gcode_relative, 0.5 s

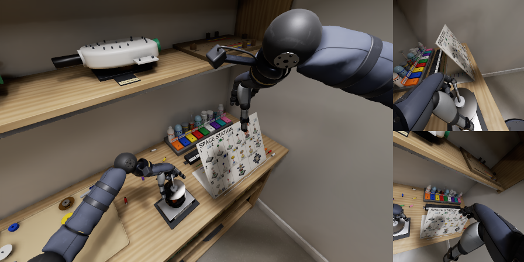R 493 -129 527, 0 0 -100, 100 0 0, 96, tips 15 -12 123, 21 106 124, 4 106 125, -13 107 122, -28 104 102. L 497 77 169, -31 -34 -89, -74 67 0, 70, tips 17 10 123, 15 -105 124, 6 -44 74, -10 -40 66, -21 -39 60. Base. Head -2 41. Camera 135 -3 776, 76 -3 -65, -3 -100 0

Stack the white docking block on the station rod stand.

T2 G91 G1 X15.3 Y17.9 Z1.6 A0.0 B0.0 C0.0 S71.3
